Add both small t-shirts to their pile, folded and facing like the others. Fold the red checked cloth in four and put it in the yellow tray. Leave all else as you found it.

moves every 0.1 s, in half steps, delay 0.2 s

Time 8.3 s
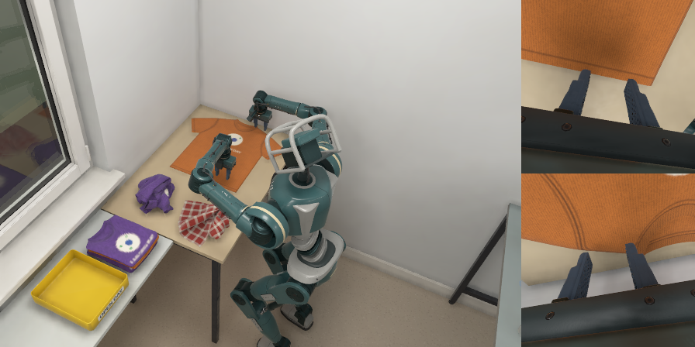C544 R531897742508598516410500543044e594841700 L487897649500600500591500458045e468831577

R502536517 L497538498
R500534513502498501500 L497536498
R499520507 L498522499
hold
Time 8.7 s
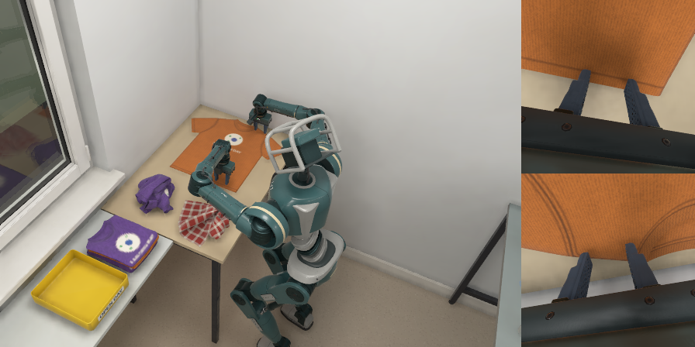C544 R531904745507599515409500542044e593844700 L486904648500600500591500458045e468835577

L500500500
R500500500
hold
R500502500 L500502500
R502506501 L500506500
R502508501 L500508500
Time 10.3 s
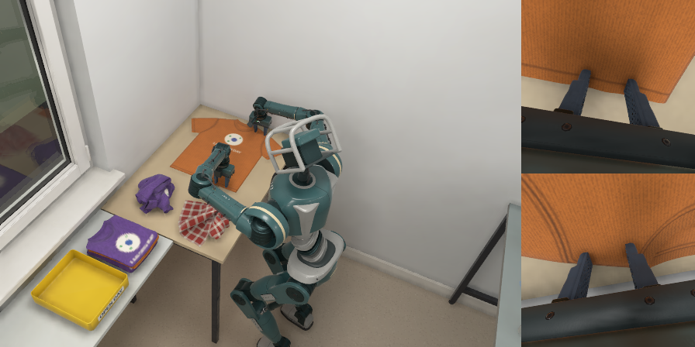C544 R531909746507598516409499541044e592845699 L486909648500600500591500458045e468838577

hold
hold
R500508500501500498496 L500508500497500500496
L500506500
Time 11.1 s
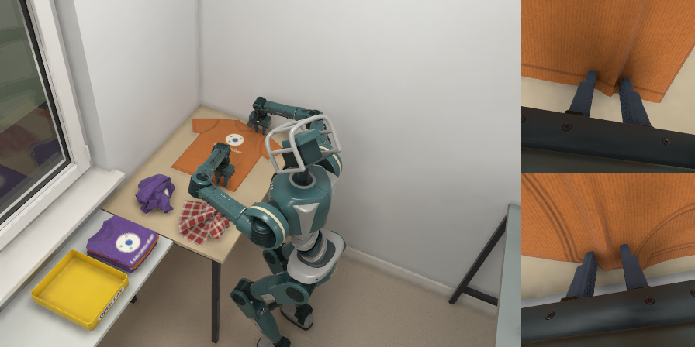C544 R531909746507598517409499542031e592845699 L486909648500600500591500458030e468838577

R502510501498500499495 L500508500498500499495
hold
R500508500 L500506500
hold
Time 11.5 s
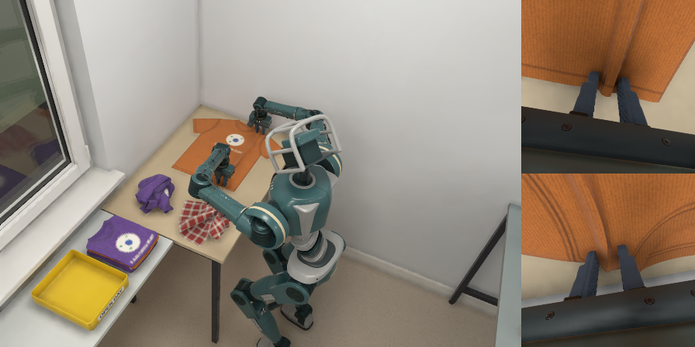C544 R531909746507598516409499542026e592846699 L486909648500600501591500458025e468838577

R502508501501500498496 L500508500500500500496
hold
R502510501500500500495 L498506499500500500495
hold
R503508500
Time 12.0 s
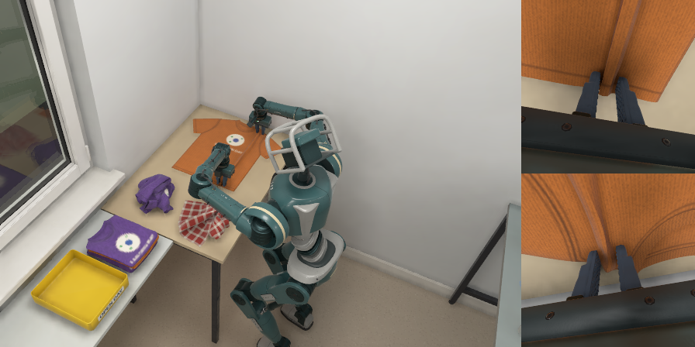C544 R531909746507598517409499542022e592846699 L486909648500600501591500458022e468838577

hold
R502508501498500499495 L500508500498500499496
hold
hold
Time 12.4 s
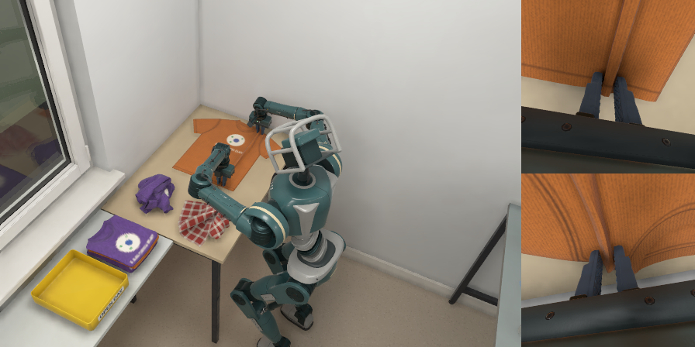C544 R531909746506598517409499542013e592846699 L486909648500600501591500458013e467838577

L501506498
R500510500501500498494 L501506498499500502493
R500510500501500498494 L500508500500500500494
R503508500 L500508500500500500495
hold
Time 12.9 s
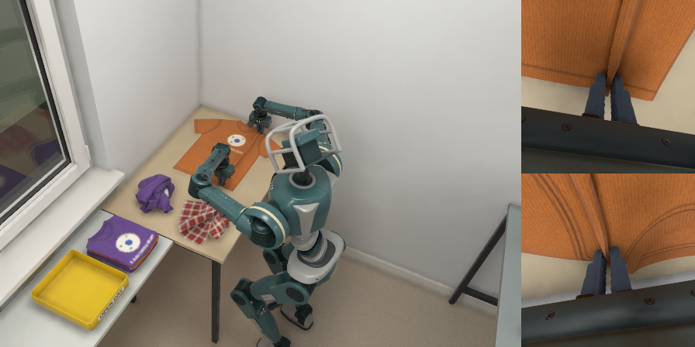C544 R531909747507598517409499542004e592846699 L486909648500600500591500458005e468838577

L497506500
R502510501498500499500
hold
L500508500
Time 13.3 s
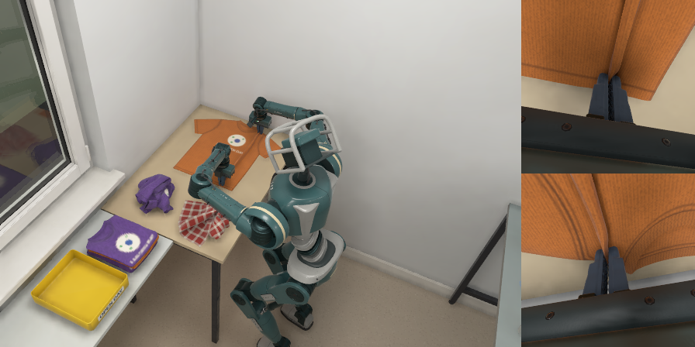C544 R531909746507598517409499542004e592846699 L486909648500600501591500458003e467838577

R503508500
hold
hold
R502510501 L498506499
hold
hold
R502508501
L500508500
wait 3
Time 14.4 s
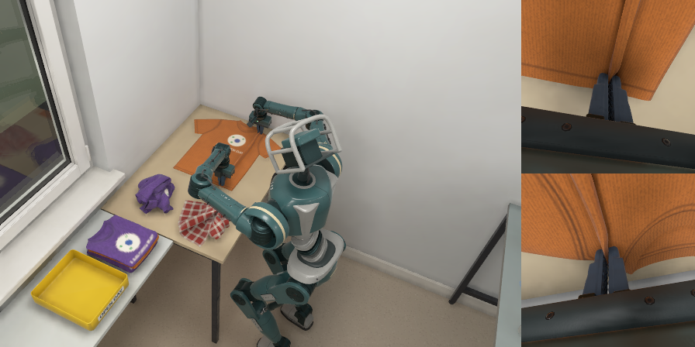C544 R531909746507598516409499542004e592846699 L486909648500600501591500458003e467838577

hold
hold
R502510501 L500506500
hold
hold
R503508500 L500508500
hold
hold
hold
R502510501
hold
L500506500
R502508501
L500508500
hold
hold
hold
R502510501 L500506500
hold
hold
R502508501 L500508500
hold
hold
hold
hold
hold
R502510501 L500506500
hold
hold
R502508501 L500508500
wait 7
R499498502 L494496501498500499500
R496486502 L492484501
R493476502 L490474503
R490468503 L489468501
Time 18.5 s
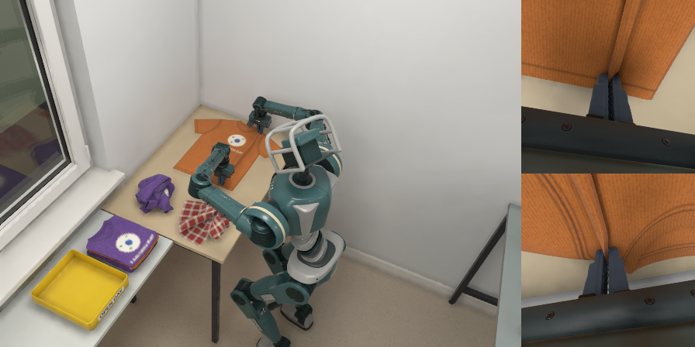C544 R531909746507598516409500542004e592845699 L486909648500600500591500458003e467838577

R488466503 L486466502499500502500
R486466505500500503500 L485466503500500503500
R485462503502500507500 L484462505502500507500
R485460503505500506500 L482460504504500508500
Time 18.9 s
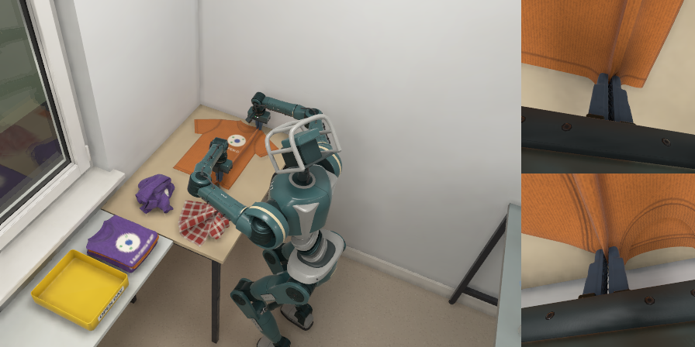C544 R528902747507598516409500542004e590843699 L483901649500600500591500458003e467836576

R482460504507500508500 L480458502504500508500e501466496
R478458506505498509500 L479456504504500508500e501468493
R478454506504498508500 L478456506504500508500e502472497
R475452506505500506500 L475454506503500510500
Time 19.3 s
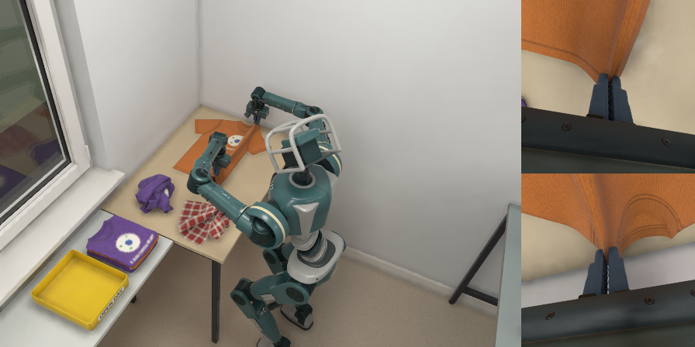C544 R525893748501598520409493541004e590841699 L479892650494600503591507458003e467830575

R472450506507500508500 L472450506503500510500
R471448508507498508500 L471448508504500508500
R471446508505498506500 L469446507504500508500
R468444508504500508500 L467444507504500508500
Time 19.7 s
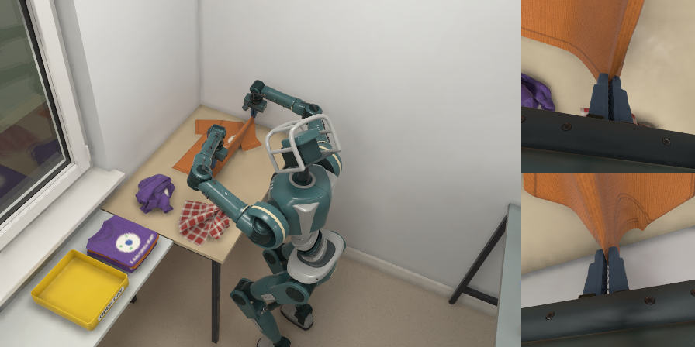C544 R520883749496597523409487540004e588837699 L474883651488599505590513458003e468824574

R467442510505500509500 L467442507504500508500
R464440510507500508500 L465440509505500509500
R463438509507500508500 L464438507504500511500
R464440507505498506500 L464440507503500510500e514470501
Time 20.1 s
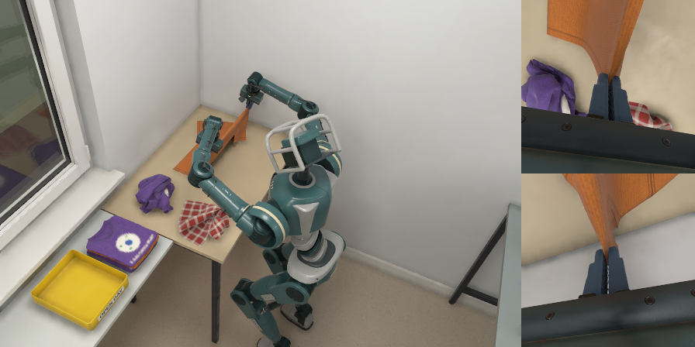C544 R512870751489596527410479539004e582833698 L466869653482598508589520459003e469819573

R478462506504498505500 L478462506
R493488502
hold
L500500500
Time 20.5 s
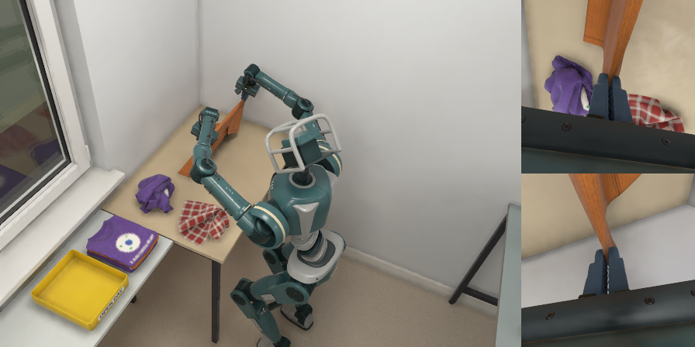C544 R506860752485594529411474538004e575828696 L461859654477597510588525459003e471814574

hold
R500500500
hold
hold
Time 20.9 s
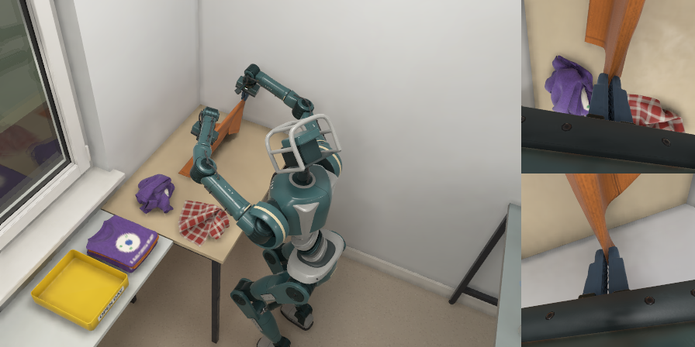C544 R506860752485594529411474538004e575828696 L461859654477597510588525459003e471814574

hold
hold
hold
hold
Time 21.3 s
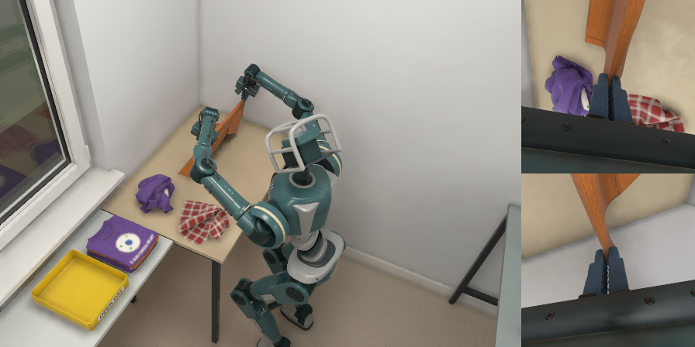C544 R506860752485594529411474538004e575828696 L461859654477597510588525459003e471814574

hold
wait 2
R519510492 L517512491502500501500
R536522483 L538522481
R544526479502500501500 L546524477502500504500
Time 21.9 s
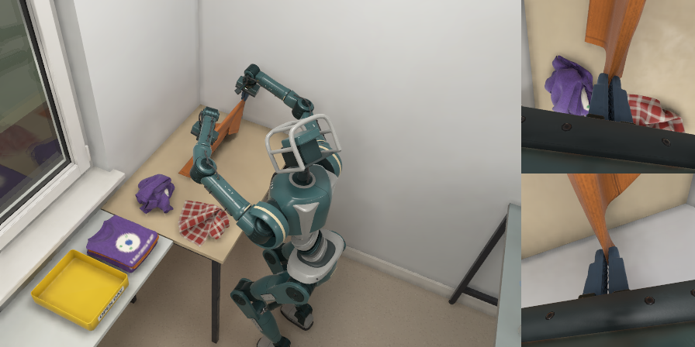C544 R506860752485594529411474538004e575828696 L461859654477597510588525459003e471814574

R543526478502500504500 L544526479
R543528478 L540528478500500503500e493496487
R543528478 L543528478e496494489
R540528478502500501500 L542526479502500501500
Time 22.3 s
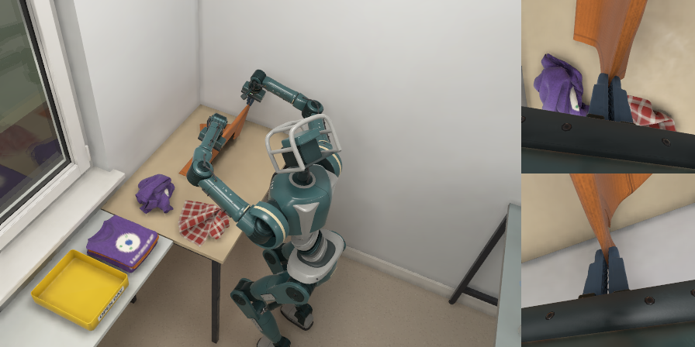C544 R515865748484594531411473537004e589832699 L469865650475596512587528460003e468814570

R539528479 L540526481502500501500
R539528479502500501500 L540528481500500503500
R539528479 L538530481502500504500
R539530482500500503500 L538530481
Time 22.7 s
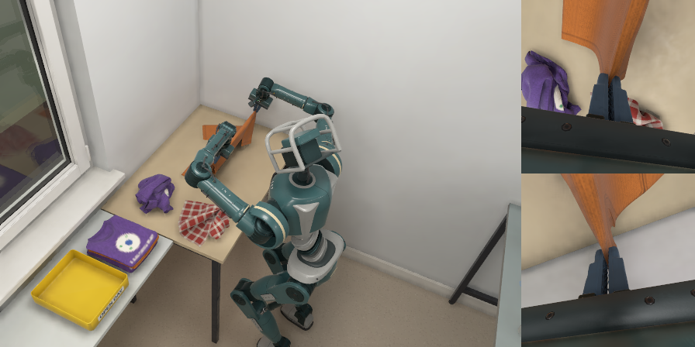C544 R523870744483593532412471537004e602835699 L477870646474596512587529460003e467813568

R536530483 L538530481
R538532481502500501500 L536530483500500503500
R536532480 L536532483
R536534483 L536534483e505502509
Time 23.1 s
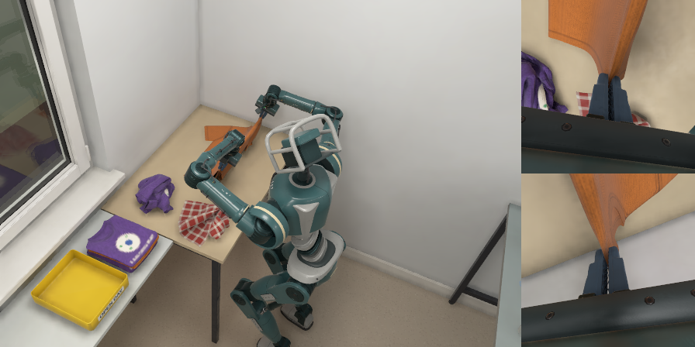C544 R531876740482593533412469537004e613838697 L485876642472595513586531460003e467815568

R535534484502500501500 L536536483
R535534481 L535534484
R535536481502500501500 L535534484502500501500
R533536483 L533534483
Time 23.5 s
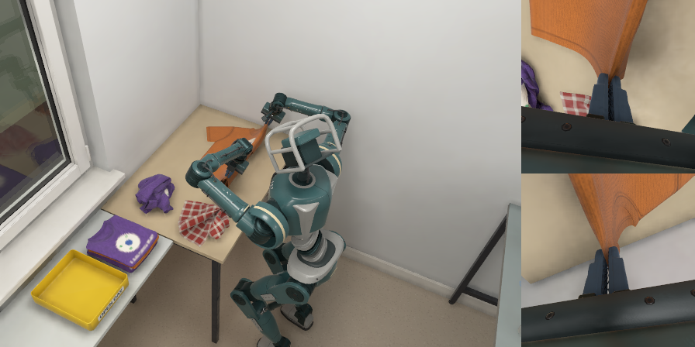C544 R540884736481592535412468536004e622840694 L494885637471595514586532460003e468816570

R532534485503500500500 L531534483500500503500
R529532485 L529532485
R529532485 L531532486
R528530486502500501500 L528530486
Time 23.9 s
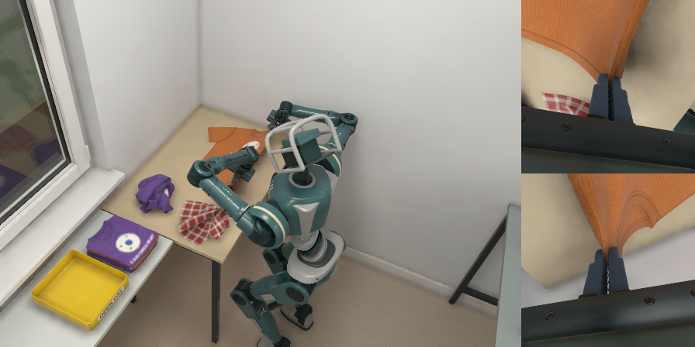C544 R547892732481591536413467536004e630841691 L501892634470594514586534461003e469818573

R527526488 L527528488502500501500
R525524487 L524526488e512506517
R524524488 L523524490e513502515
R520522490 L520522490e512508514
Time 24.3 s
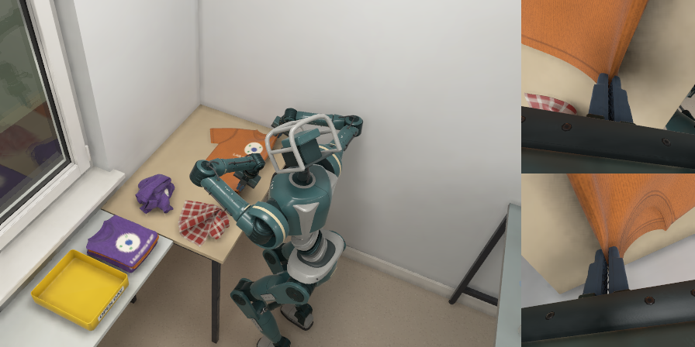C544 R552898730480591537413466535004e636841687 L507898631469594514585534461003e471821577

R520520490 L519522489
R520518490 L517520491
R516516492 L516518492
R509510495 L511512496
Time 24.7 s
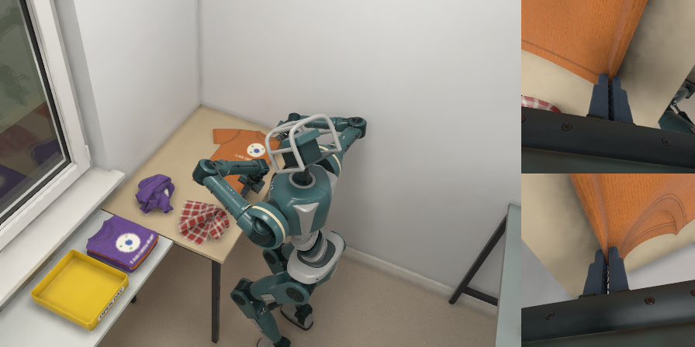C544 R558903727480591537413467535004e640841684 L512904629469594515585534461003e473823580

hold
hold
hold
hold
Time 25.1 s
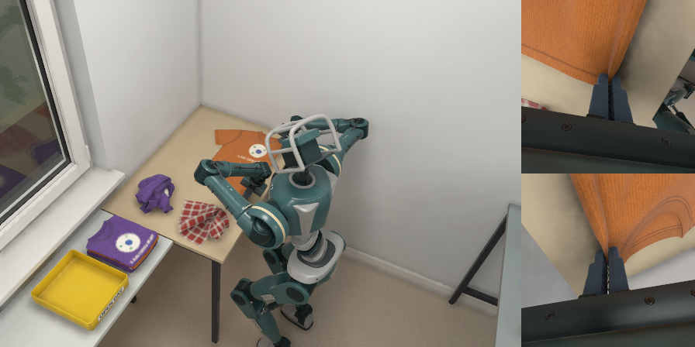C544 R560905726480591537413467536004e642841683 L515906628469594515585534461003e474824581

R499500502500500500520 L500500500500500500521
hold
R500500500
hold
hold
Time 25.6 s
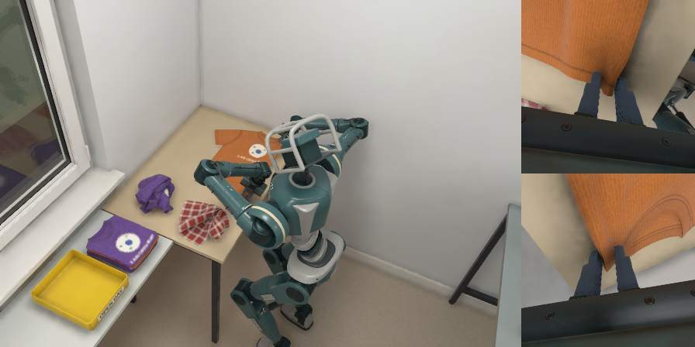C544 R560905726480591537413467536022e642841683 L515906628469594515585534461023e474824581

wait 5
R506482492498500499504 L510480497498500499504
R513464487497500498508 L518462493497500498508
R510460487498500496500 L515458494498500496500
R503466492498500496504 L505464496498500496504
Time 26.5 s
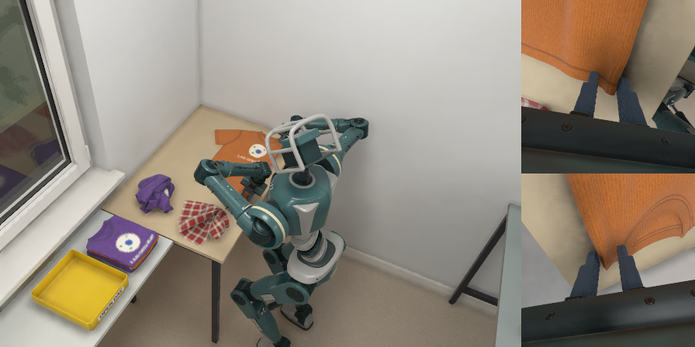C544 R561904725481591537413467536024e642841682 L515905628469594514585534461028e474824581

R489474501495502494500 L492472504495500494500
R474480510493502492503 L476478512495500491503
R453484522493502489500 L454482523494498488500
R435484531491502488503 L435484531495498486503
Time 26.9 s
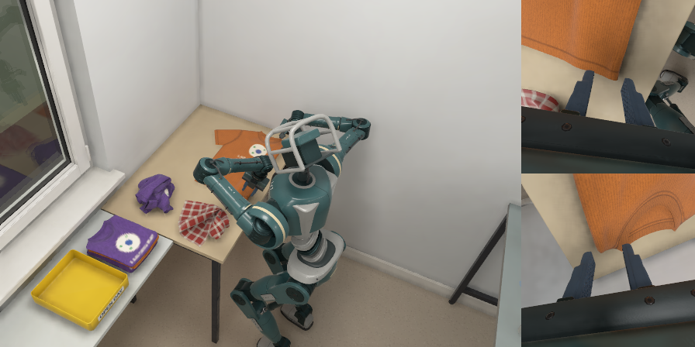C544 R561896724484592535412471537036e642840683 L517897627473595512586530460036e473820579

R423488537489500489500e403500554 L423486537495500486500
R419490539490500490500e397494544 L419490536494500488500e487504485
R426496534493502489500e402494535 L426496534494500488500e483516482
R435500531495502491500e410498524 L435500531496500489500e485526486
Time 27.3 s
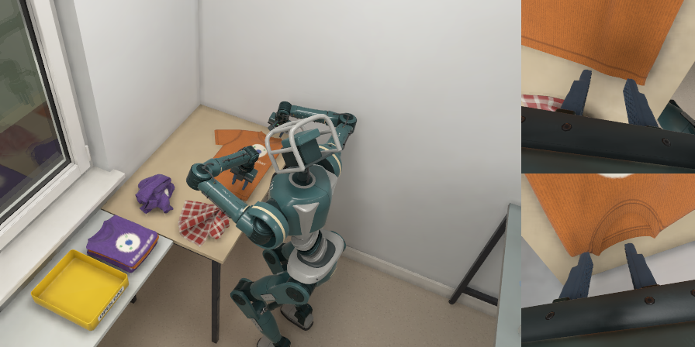C544 R548893730492596528410481539042e626841693 L504893633482598508589520459042e467822572

R442506529495500491500 L440506525497500490500e491524495
R448512528493500492503 L445512525496500492503e496524502
R449518526493502492500 L446520524496500492500e498528506
R449524526495502491500 L449526524496500492500e501526508
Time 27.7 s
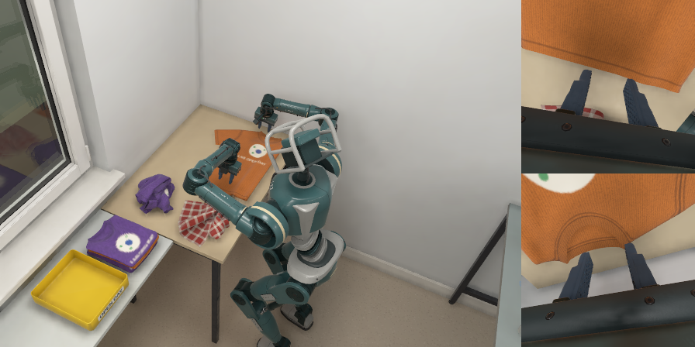C544 R534893736499597522409490541042e605841699 L489893640491599504590510459042e464826569

R452530526496500492500 L452532523497500490500
R458532525495500494500 L456532521497500490500
R473520515 L473522512
hold
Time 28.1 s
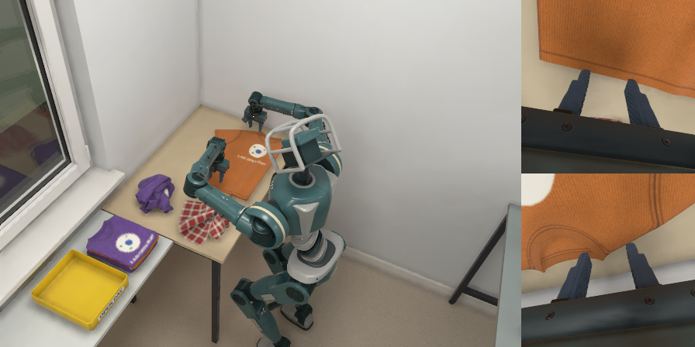C544 R522898742506598517409498542045e587842699 L478898645498600501591502458045e464833571

R502498501 L500498500
hold
hold
hold
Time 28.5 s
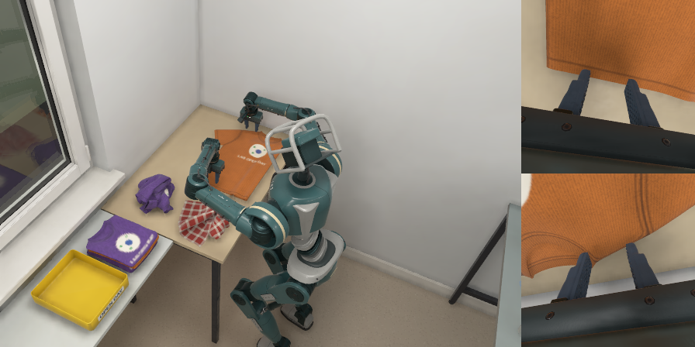C544 R519901744507599515409500542045e581843698 L474901647500600500591500458045e465835572

R502512501 L503514500
R502526501 L503528500
R503534502 L503534500
R503530502501500498500 L503530500498500499500
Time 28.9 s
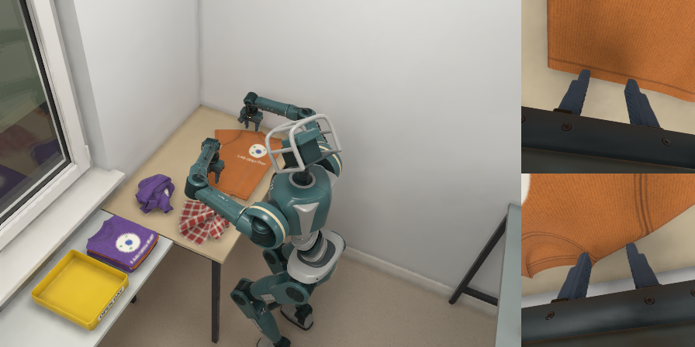C544 R519902744507599516409500542045e581843699 L474902647500600500591500459045e464836572

R502518501 L503518500
hold
hold
hold
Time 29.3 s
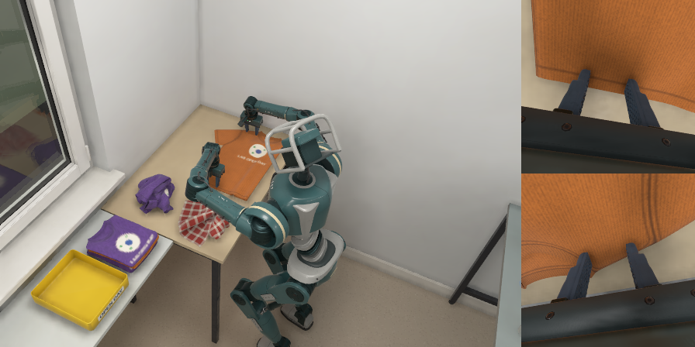C544 R520908744508598516409500542045e581846698 L475908647500600499591499458045e465839573

R500502500 L500504500
R500506500 L500506500
R500508500 L500508500500500500497
R500506500 L500506500
R500506503500500500497 L500508500
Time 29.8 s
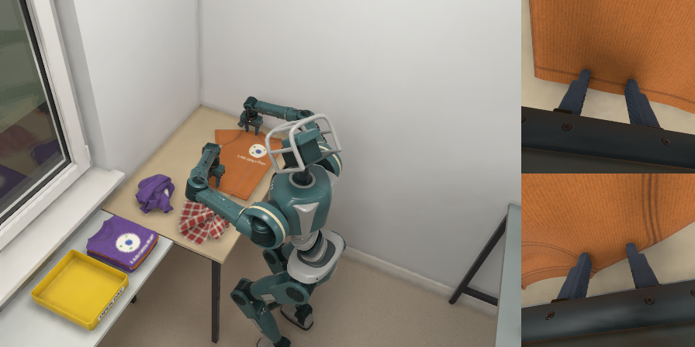C544 R520908744508598516409500542045e581846698 L475909647500600500591500458045e465840573

R500508503500500500492 L500508500500500500496
R503510500 L501508498
R506508499498500499496 L502506497500500500494
R506508499 L505508496
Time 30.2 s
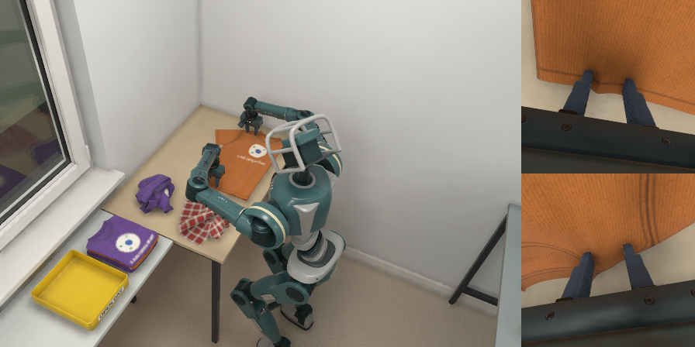C544 R520909744507598516409500542038e581846698 L475909647500600500591500458039e465840573

R506508499500500500494 L504508498498500499495
R507508498 L505506496
R507508498498500499495 L505506496498502499494
R507510498 L505508496
